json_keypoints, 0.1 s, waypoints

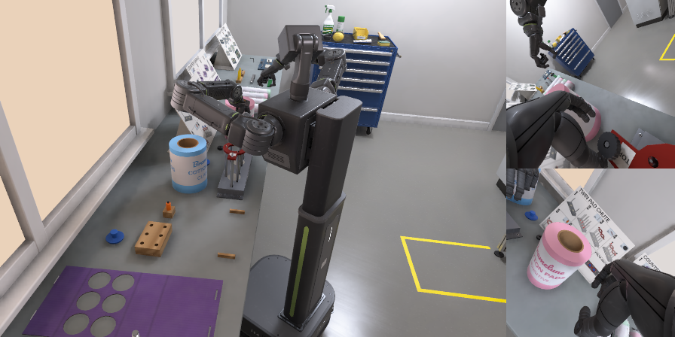R 502 -480 1046, 0 0 -100, 77 64 0, 20, tips 14 16 91, 14 61 91, 5 36 62, -9 33 56, -18 33 50. L 408 -162 997, 0 1 -100, -17 98 1, 54, tips 6 -2 104, 20 -68 105, 5 -68 105, -9 -34 55, -18 -33 50. Base. Camera -514 1070 1735, 48 -69 -55, -80 -59 5
{"right": {"points": [502.5, -480.4, 1166.1, 487.2, -493.0, 1046.1, 517.8, -467.4, 1046.1], "thumb": [13.8, 16.4, 90.5], "index": [13.9, 61.4, 91.3], "middle": [5.4, 36.5, 62.3], "ring": [-8.6, 33.4, 55.6], "little": [-18.2, 32.9, 49.8]}, "left": {"points": [408.9, -162.5, 1117.0, 402.0, -125.7, 997.2, 414.8, -198.0, 996.8], "thumb": [6.3, -2.1, 103.8], "index": [19.9, -68.1, 105.3], "middle": [5.1, -68.4, 105.2], "ring": [-8.5, -34.0, 55.3], "little": [-18.3, -32.7, 49.7]}, "base": [0.0, 0.0, 0.000]}

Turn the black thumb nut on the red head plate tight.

{"right": {"points": [502.7, -480.7, 1166.1, 487.2, -493.8, 1046.1, 518.0, -467.6, 1046.1], "thumb": [13.4, 15.7, 90.4], "index": [13.5, 61.5, 91.0], "middle": [5.4, 36.4, 60.8], "ring": [-8.7, 34.0, 54.8], "little": [-17.8, 32.0, 49.0]}, "left": {"points": [406.9, -164.5, 1117.5, 403.3, -136.3, 997.6, 413.2, -192.2, 997.5], "thumb": [11.4, -12.1, 104.8], "index": [19.9, -68.3, 105.3], "middle": [5.1, -69.1, 105.2], "ring": [-8.6, -34.1, 54.9], "little": [-17.9, -32.8, 49.2]}, "base": [0.3, -0.1, -0.001]}
